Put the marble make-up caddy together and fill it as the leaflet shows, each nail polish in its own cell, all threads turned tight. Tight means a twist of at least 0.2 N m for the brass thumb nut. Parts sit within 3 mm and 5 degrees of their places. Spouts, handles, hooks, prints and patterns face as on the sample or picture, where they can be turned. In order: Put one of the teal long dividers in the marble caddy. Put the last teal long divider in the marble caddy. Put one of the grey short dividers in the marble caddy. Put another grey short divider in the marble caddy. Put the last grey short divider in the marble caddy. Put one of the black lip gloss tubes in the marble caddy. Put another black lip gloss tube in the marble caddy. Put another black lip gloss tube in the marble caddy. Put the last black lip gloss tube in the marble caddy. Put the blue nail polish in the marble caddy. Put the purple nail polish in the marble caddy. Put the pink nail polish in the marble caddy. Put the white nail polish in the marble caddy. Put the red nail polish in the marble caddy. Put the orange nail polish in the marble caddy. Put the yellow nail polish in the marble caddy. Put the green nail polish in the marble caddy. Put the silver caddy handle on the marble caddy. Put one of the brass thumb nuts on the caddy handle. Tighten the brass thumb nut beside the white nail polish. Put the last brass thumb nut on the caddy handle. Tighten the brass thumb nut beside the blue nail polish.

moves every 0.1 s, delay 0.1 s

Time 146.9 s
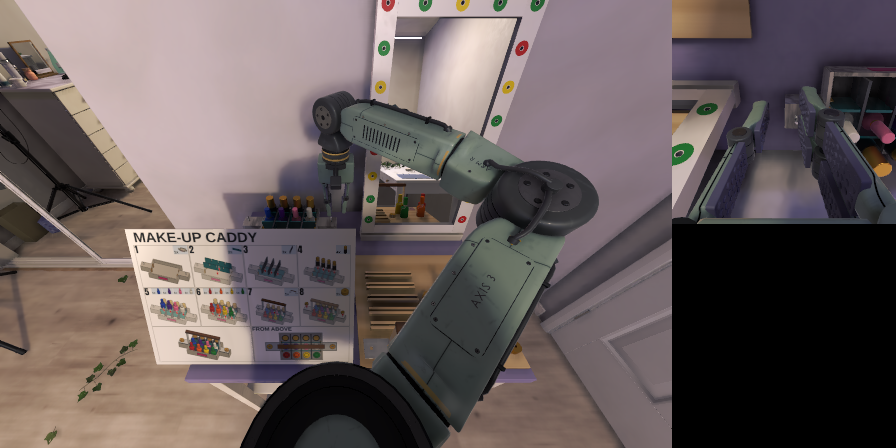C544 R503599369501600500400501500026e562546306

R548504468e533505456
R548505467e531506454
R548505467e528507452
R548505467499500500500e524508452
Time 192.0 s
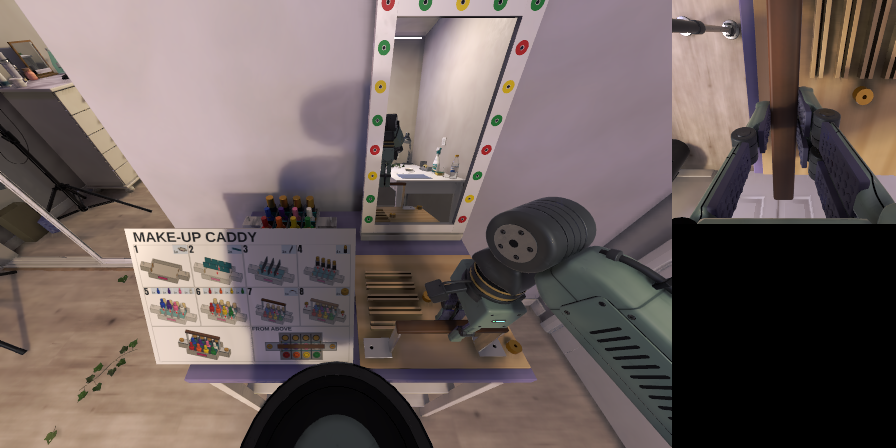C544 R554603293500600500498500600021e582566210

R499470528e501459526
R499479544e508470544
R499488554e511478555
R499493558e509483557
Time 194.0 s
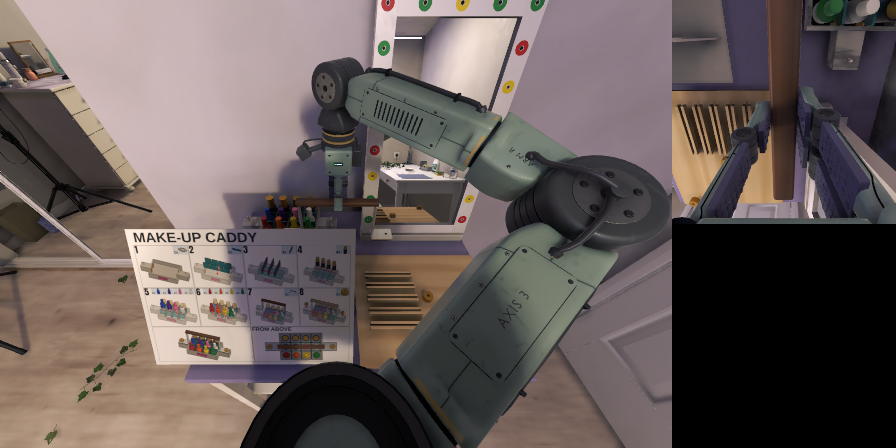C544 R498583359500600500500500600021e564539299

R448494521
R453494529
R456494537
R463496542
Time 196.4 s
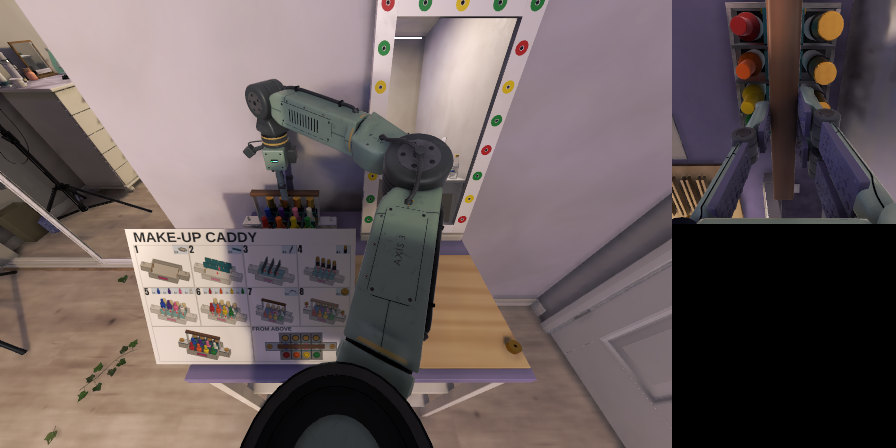C544 R462596386500600500501500600021e530546327

R500501500500500500512
hold
hold
hold
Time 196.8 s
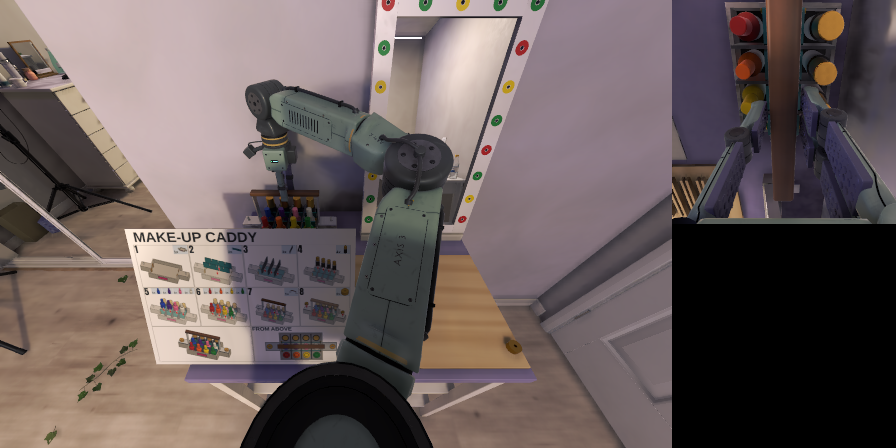C544 R462596386500600500501500600033e530546327

R500497500
R500491500
R504482498500498500500
R510472494500495500500e505485492
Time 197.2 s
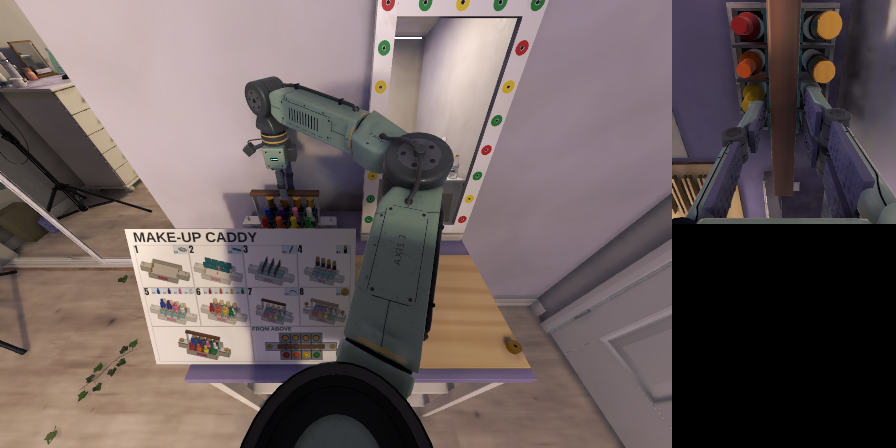C544 R462594385500600500500500600033e530546327

R520475489500490500500e516486487
R530489483500485500500e529494484
R536504479500481500500e538503482
R537511479500480500500
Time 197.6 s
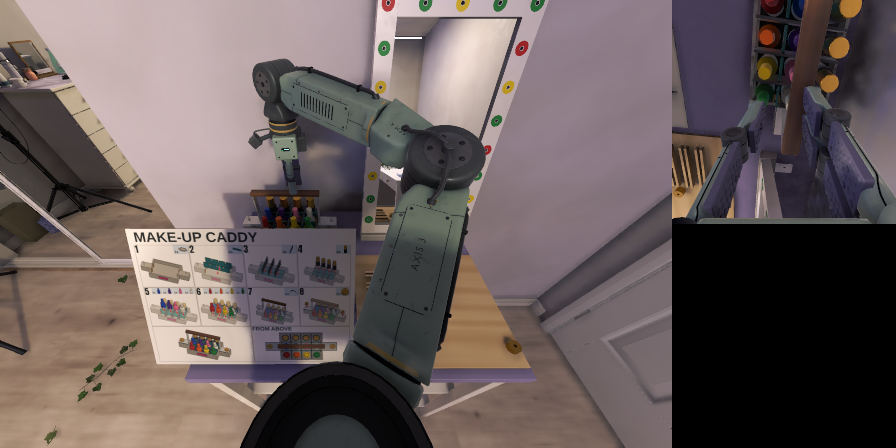C544 R472587380500600501484499599033e537541322

R537512478499480500500
R537512478499481500500
R538512478499481500500e535511477
R538512478500480500500e534511475
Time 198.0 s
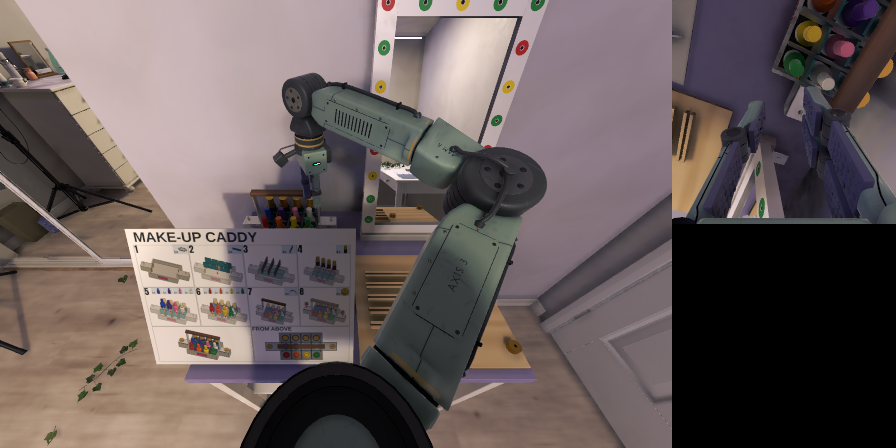C544 R487592371500600501457499590033e553545314

R536512478499480499500e531512475
R537513478499480499500e530514474
R536512479499481500500e528515473
R536511479500481500500e527515471
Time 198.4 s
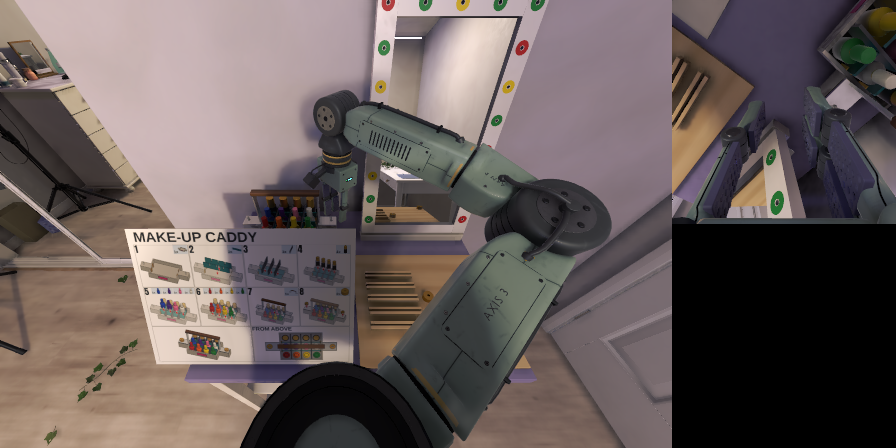C544 R502597362500600501434499575033e567550303

R536512478499481500500e526515469
R537512476499481499500
R537512476499480499500
R536512477500480500500e520508462
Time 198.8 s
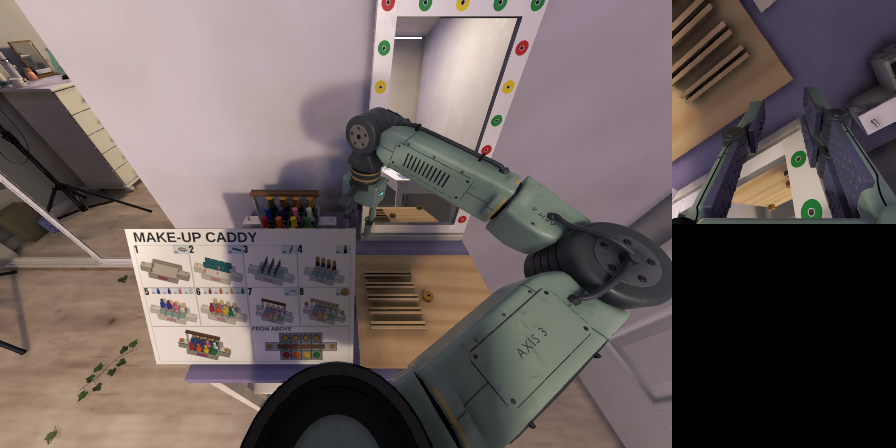C544 R517601353500600501416499554033e577557290

R535512476500481500500e517499458
R535512476500481499500e515503460
R535512475499480499500e514512462
R534512475499481500500
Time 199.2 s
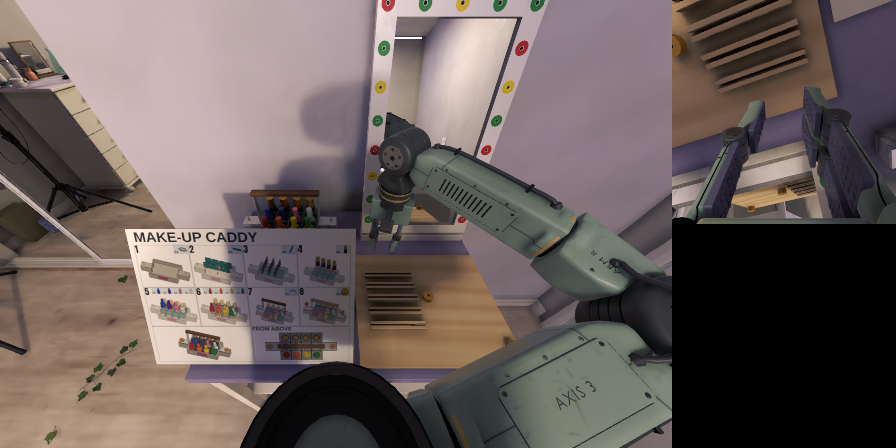C544 R532607344500600501404500529033e585560274

R535512474499480500500e510511459
R534512474500480500500e506500456
R534512474500481499500e504501457
R533512474500481499500e503510460
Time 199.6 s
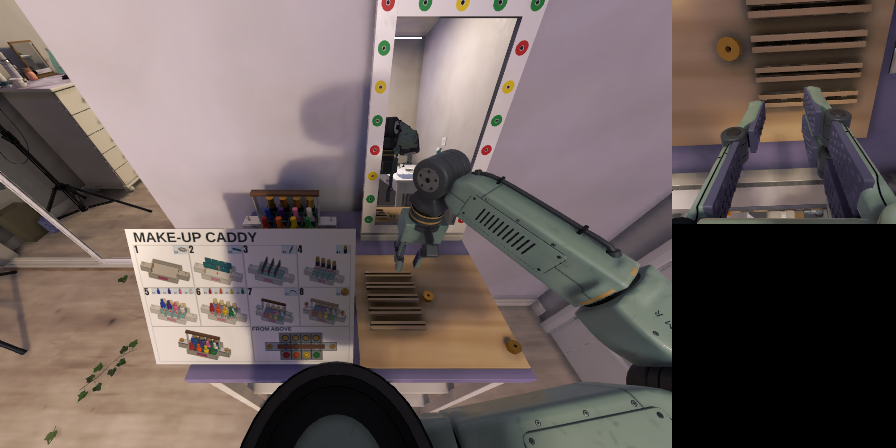C544 R546612333500600501400500501033e590564257

R531516477499482500500
R527522480499484500500
R519524486500489500500
R510521492500494499500
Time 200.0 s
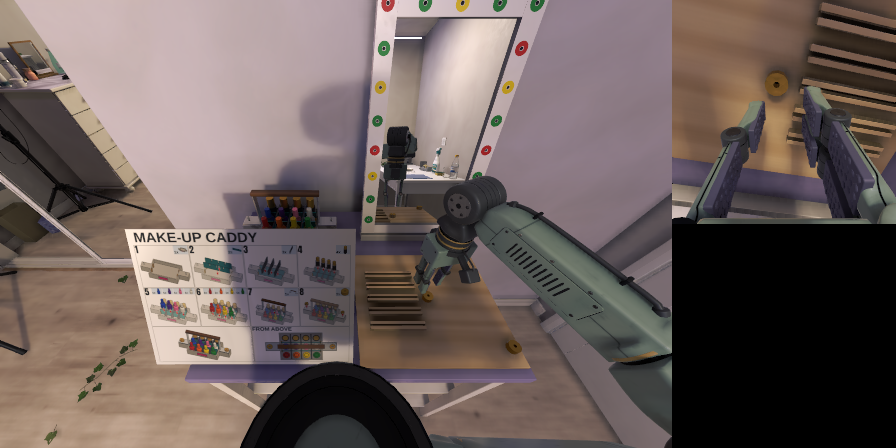C544 R558619324500600500403500478033e591570242

R504514498
R500506500
hold
hold
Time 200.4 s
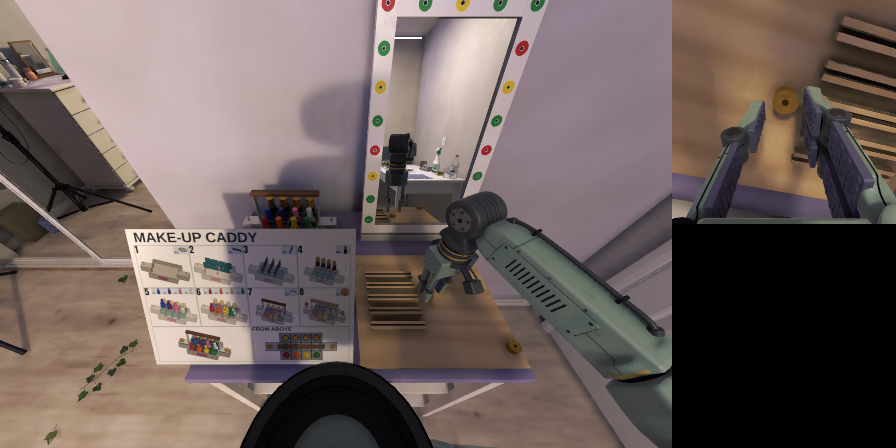C544 R560624323500600500403500475033e591575239

hold
R500506500
R500512500
R500515500e500506499
R500514500e500504499
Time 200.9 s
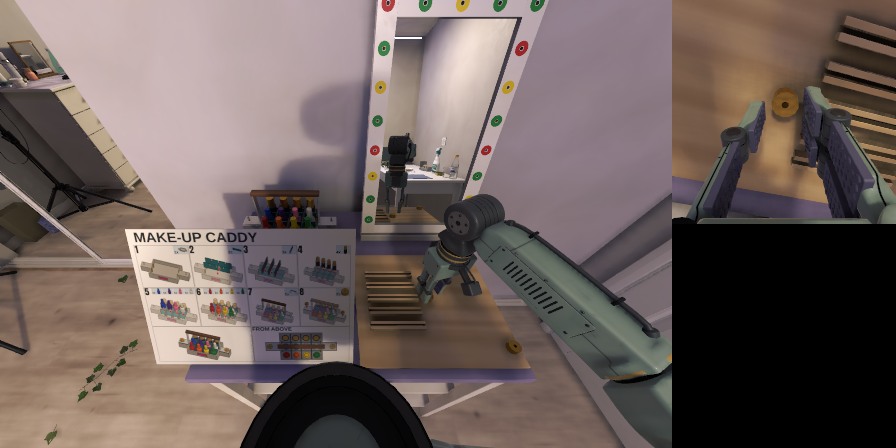C544 R560626323500600500403500475033e591576239

R500509500
hold
hold
hold
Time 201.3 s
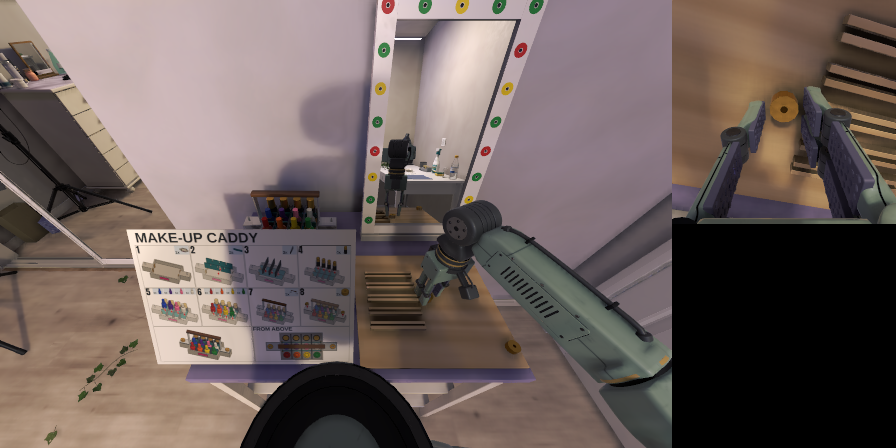C544 R560629323499600501403500475033e591577238

R501502500
R501497500
R500493500
R498491499500498499500
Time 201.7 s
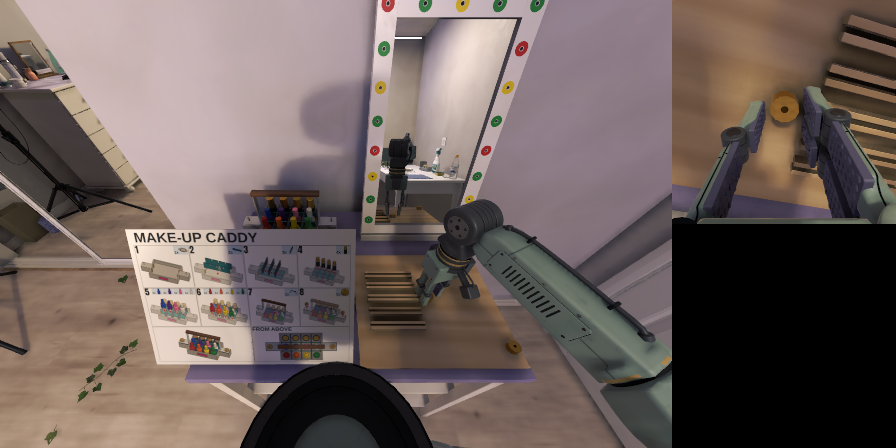C544 R560628323499600500403499475033e591576238

R498494499500488500500
R500499500500476500500
R500500500500464500500e500502500
R500500500500456500500
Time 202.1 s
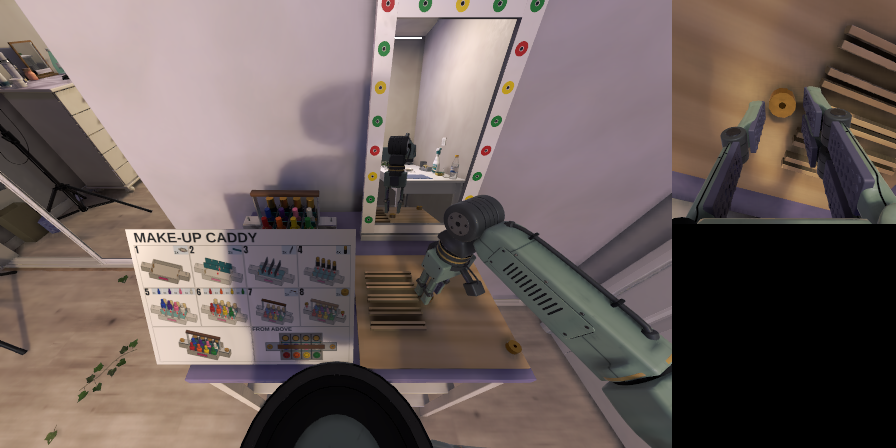C544 R559626323500600500409500459033e591576238

R500500500500451500500
R500500500500450500500e500504501
R500500500500450500500
R500500500500450499500
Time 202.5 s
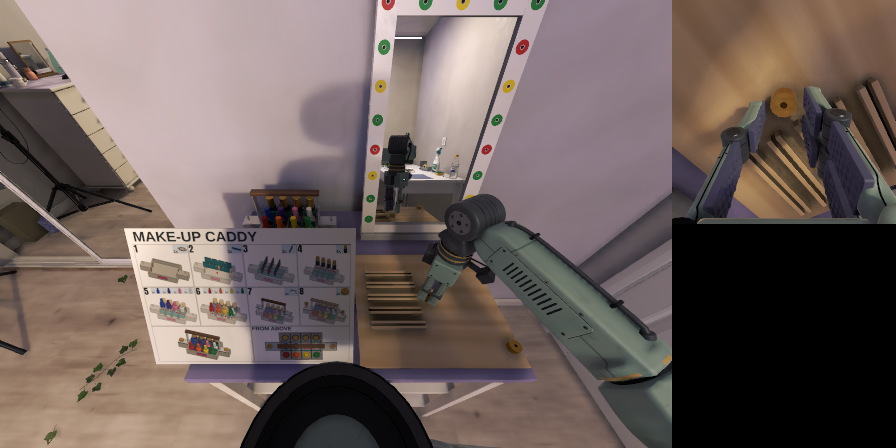C544 R559625323500600500452500412033e591578239

R500500500500457500500e500503501
R500501500500466500500
R500505500500481500500
R500511500
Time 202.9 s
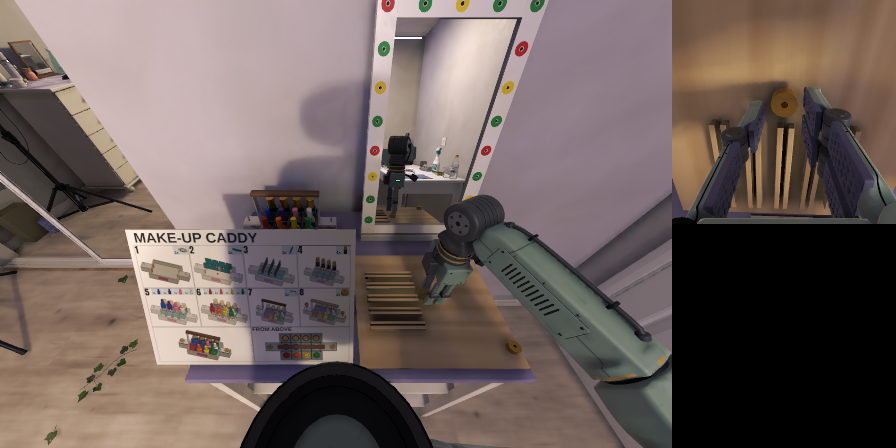C544 R559626323500600500511500401033e591579239

R500512500
R500510500
hold
hold
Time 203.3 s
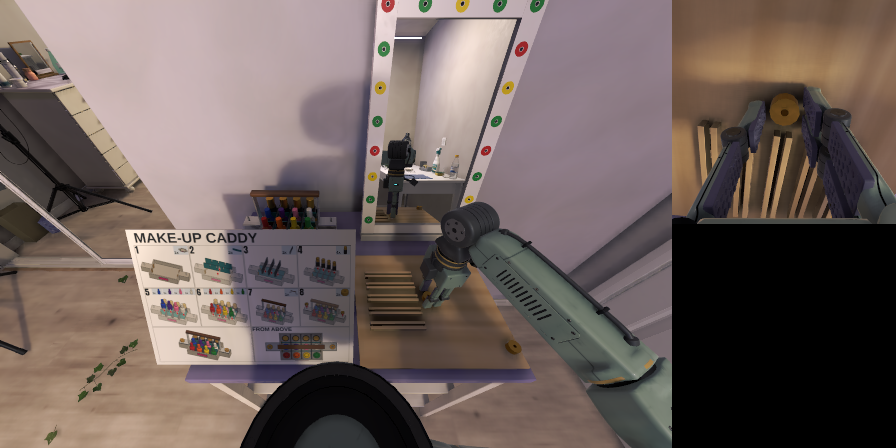C544 R559630323500600500516500401033e591582239

R500500500
hold
R500500500500500500483
hold
hold
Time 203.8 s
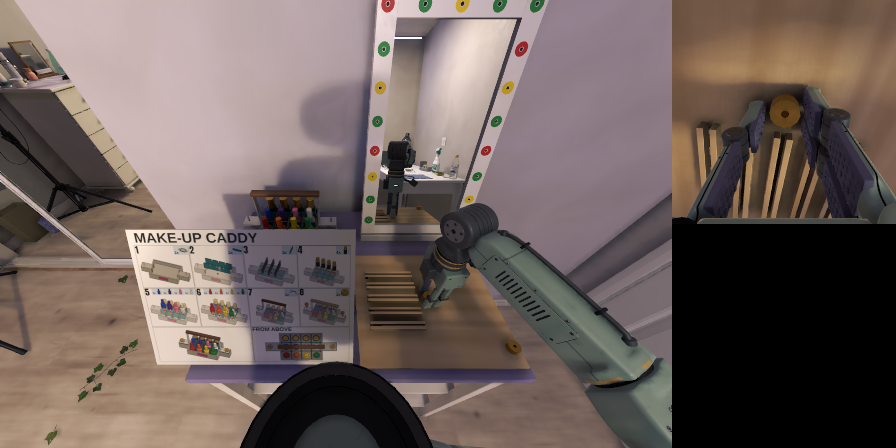C544 R559630323500600500516500401030e591582239

hold
hold
hold
R500499500500500500492
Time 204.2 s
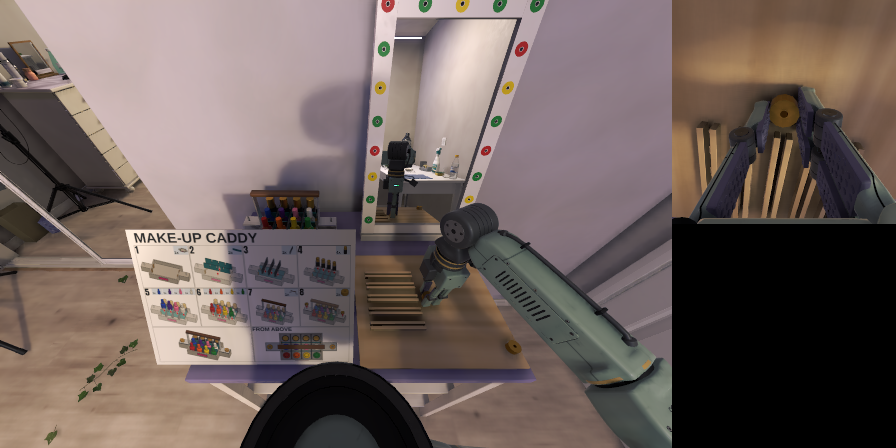C544 R559630323500600500516500401023e591582239

R500493500
R498486502
R487480509
R474478517500501500500e501464526
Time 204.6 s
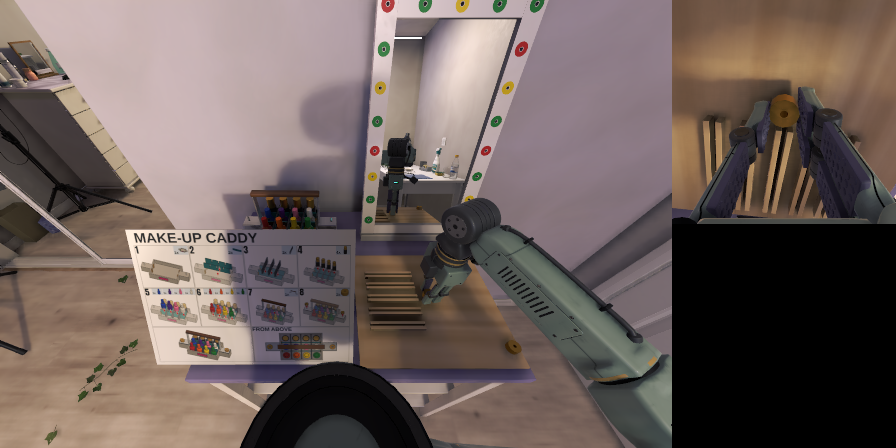C544 R559627323500600500516500401023e591581239

R461482525e499461541
R454489529500502500500e497474549
R449493532e494488556
R450494532500502500500
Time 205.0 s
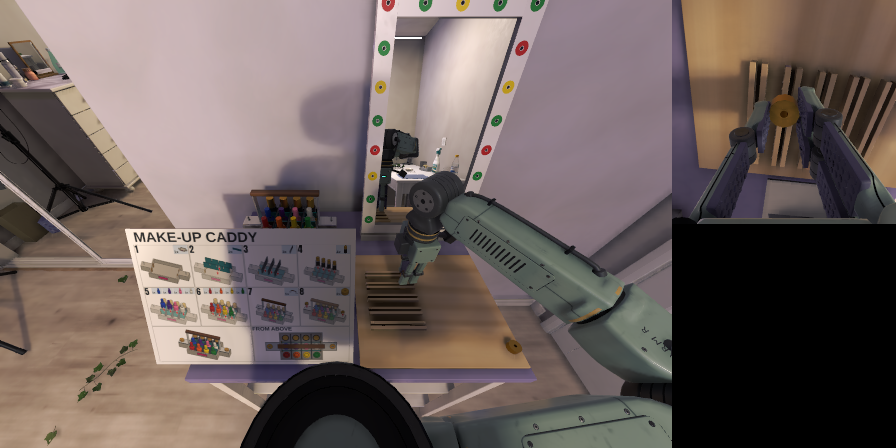C544 R542620333500600500514500401023e591569255

R450493532
R449493533501502501500e481492558
R450494532e478490553
R450494532501501500500e474491553
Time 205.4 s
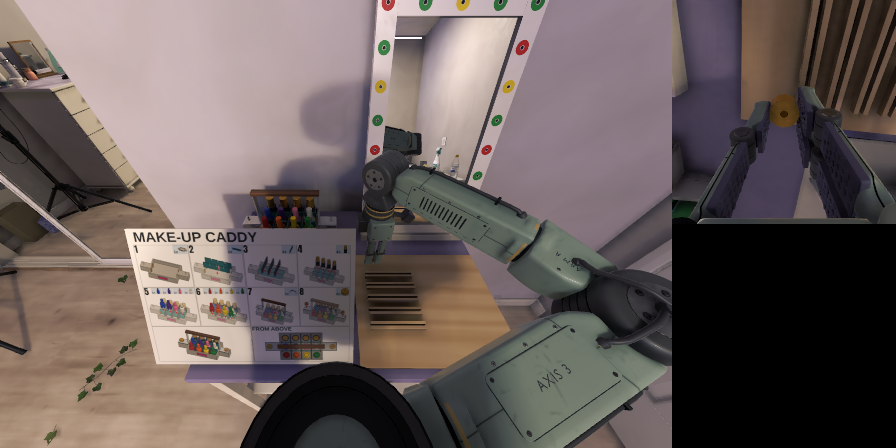C544 R522617346500600500512500401023e585565279

R449493533500501500500e469490553
R452493533500502500500
R457493538501502501500
R466492543
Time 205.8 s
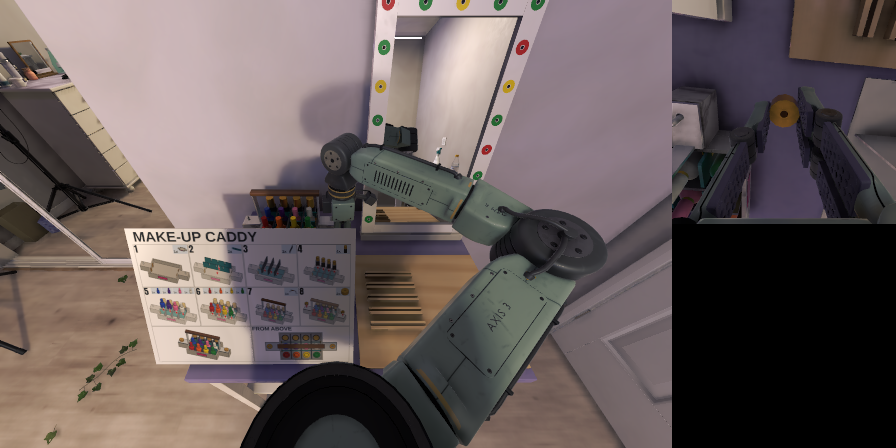C544 R501614360501600499510499401023e572561301

R482493550501501500500e468495532
R496494552501502500500e472497526
R505499543e481501517
R506504530e489504510
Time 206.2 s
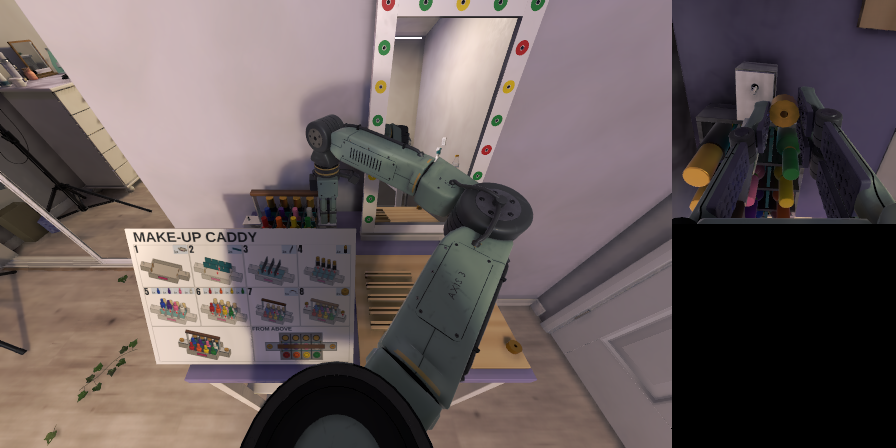C544 R494612380500600499508499400023e558560315

R505508516
R503508505
R502505500
hold
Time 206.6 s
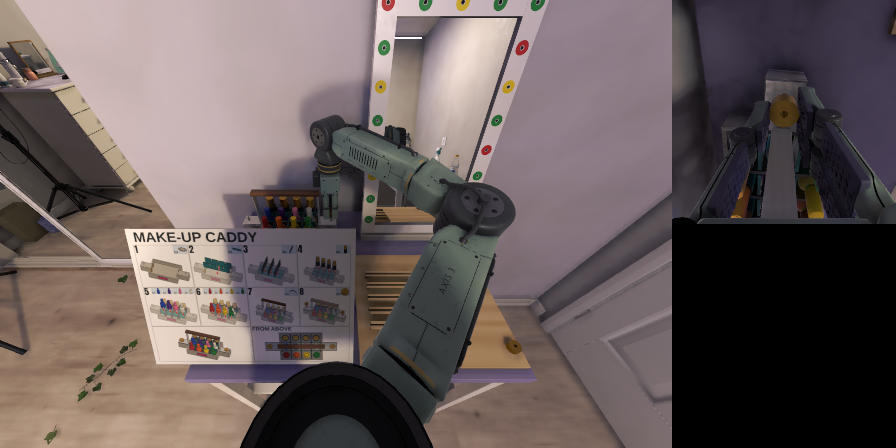C544 R495615385500600500508500400023e555561318

hold
hold
R500503500
R500505500
R500507500
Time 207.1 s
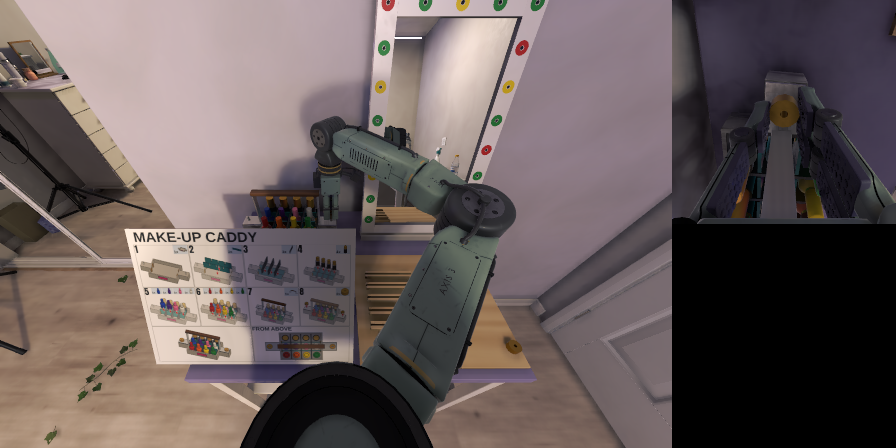C544 R495615385500600500508500400023e555562318

R500508500
R500510500
R500509500
hold
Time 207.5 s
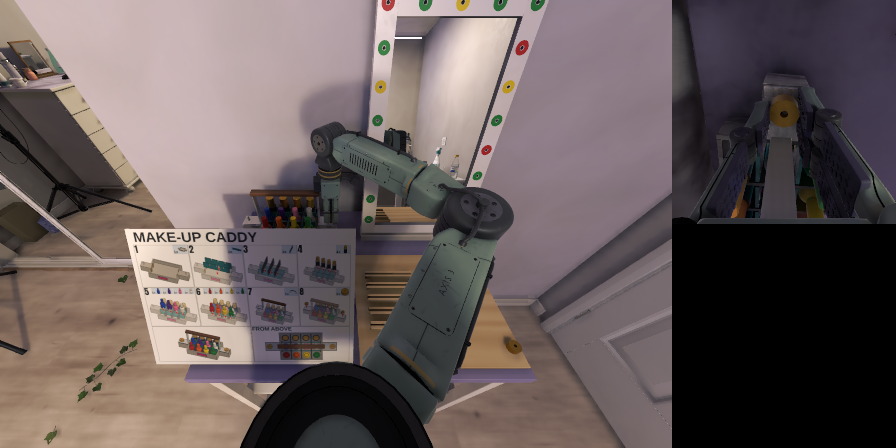C544 R495619385500600500508500400023e556564318

hold
R500502500500509501500
R500502500500519501500e501498499
R500502500500529500500
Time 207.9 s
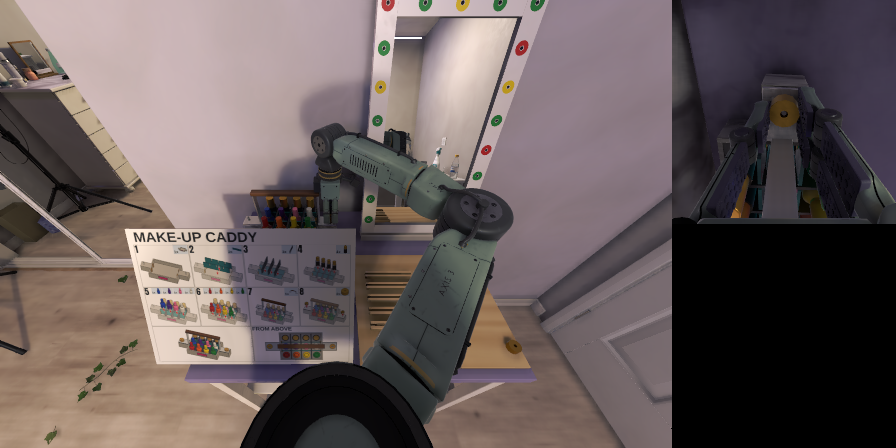C544 R495619385499600500500500400023e556564318

R501502500500534501500
R502501500499529506500e508503494
R503501500498521511500
R503501500498522510500
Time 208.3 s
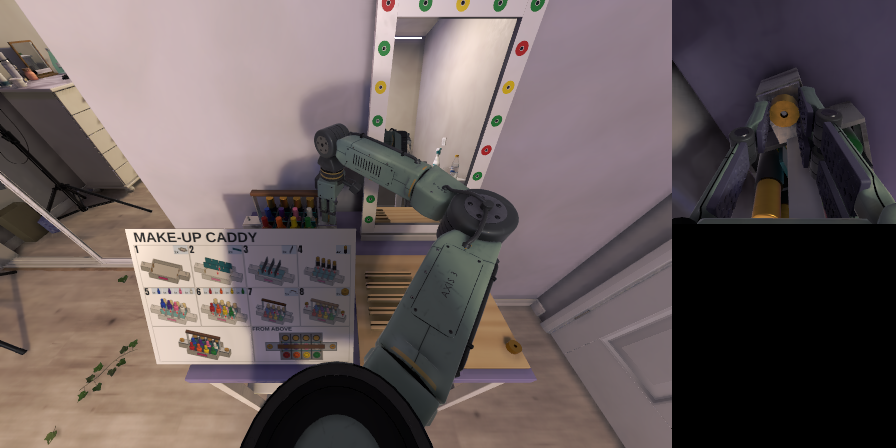C544 R496619385495600501461499408023e557564317

R502501500496530505500e505502496
R502501500494540501500
R501500499493548500500e499491499
R501500499493554501500
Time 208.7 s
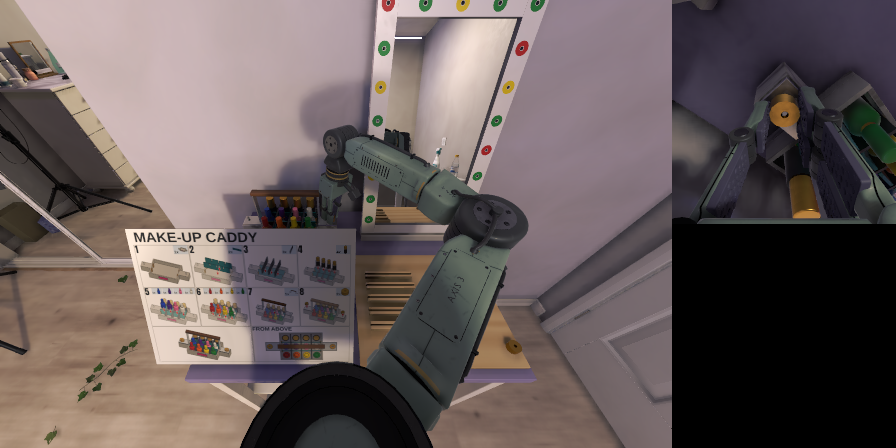C544 R496619386489599501425492434023e560565315

R501500499493555501500e499491499
R501500499492555502500e498491500
R501500499492554502500
R501500499493554502500e499489498
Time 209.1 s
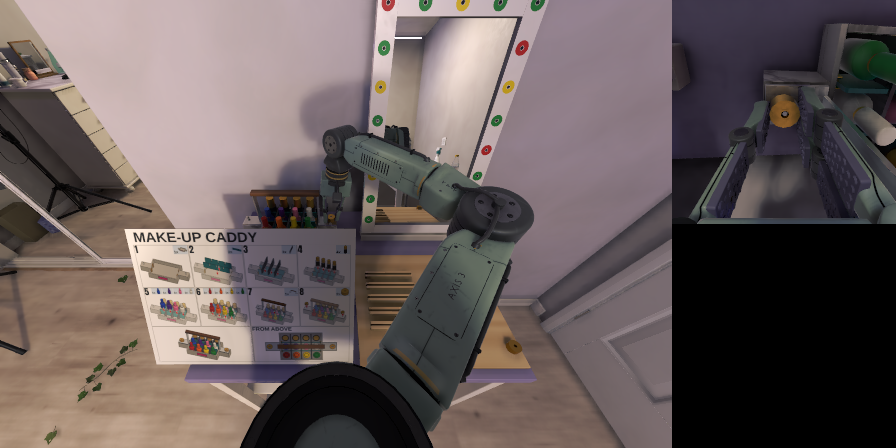C544 R496619386489599501401489505024e559561314

R500500499493554501500
R500499499493556501500e498487498
R500499499493555501500
R500499500494553501500e497486498
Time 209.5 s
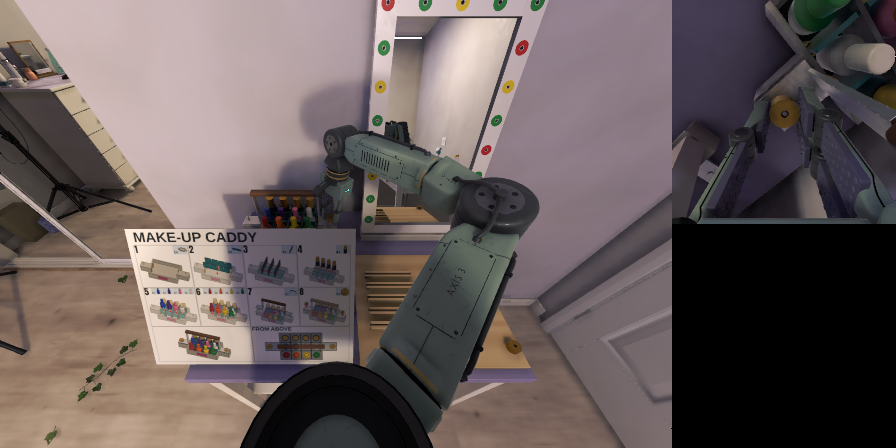C544 R496619385488599500432492573023e558557314

R500499500494554500500
R500499500494554500500
R500499500494553500500e495487499
R500500500494545500500
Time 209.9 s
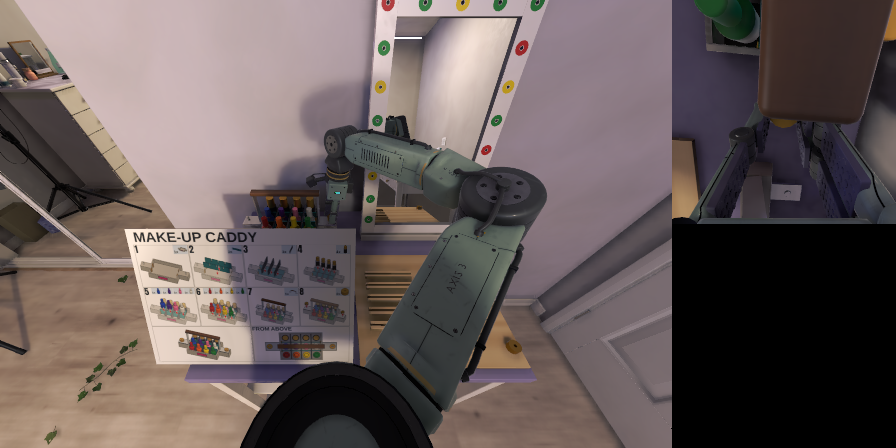C544 R496619385488599501501499600023e558552313

R500499501495535500500
R500500501497521500500
hold
R500500501499502501500
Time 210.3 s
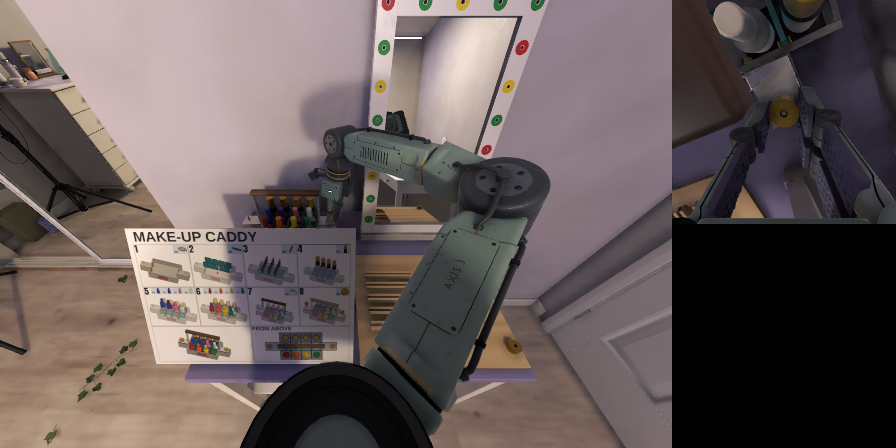C544 R496619385489599501541504591023e556548312

hold
hold
R500501501500499500510
R499502501500497500507
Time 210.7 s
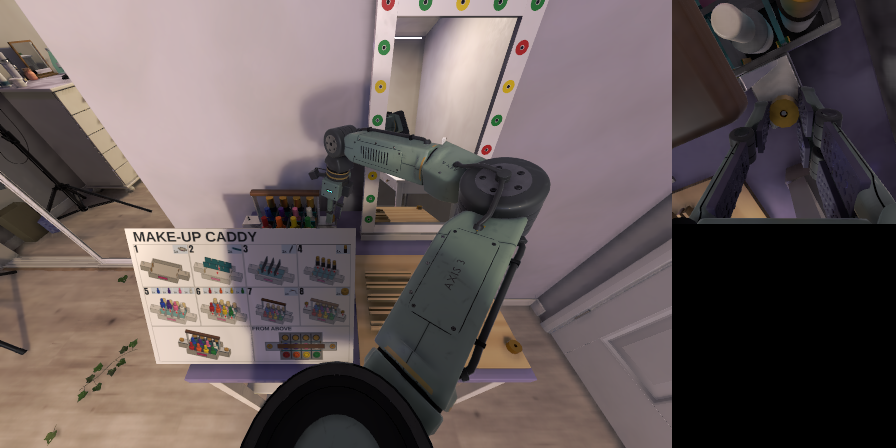C544 R496619385489599500542504591024e556548312

R500502500500487500500e499501502
R500500500502474500500
R500500500504459500500
R500501500506450500500e505514501
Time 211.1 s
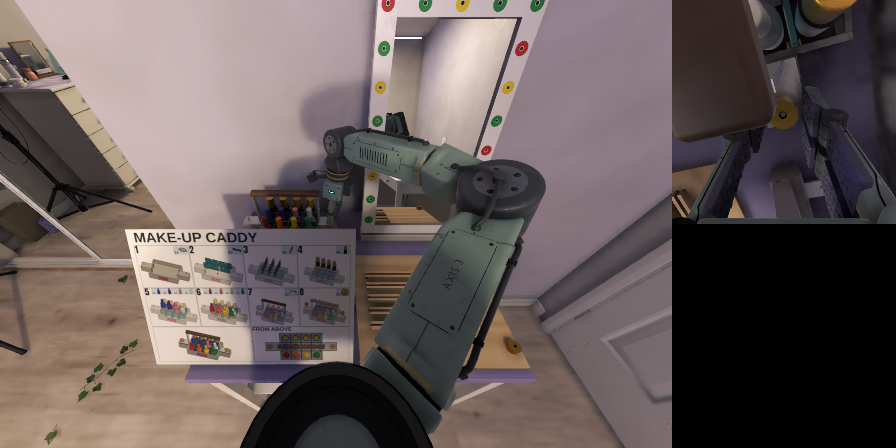C544 R496620385489599500519502598030e556549313

R501500500506446500500
R500499500506445500500e503511501
R500500500506444500500
R500501500506445500500e503511501
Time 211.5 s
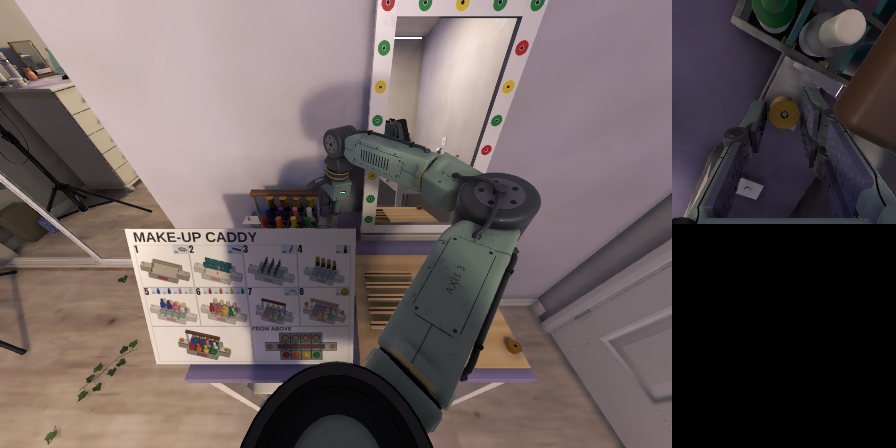C544 R496619385489599500446494584030e558554314

R500501500506444500500
R500500500506444500500e502510501
R500500500506445500500
R500499500507445500500e501510502
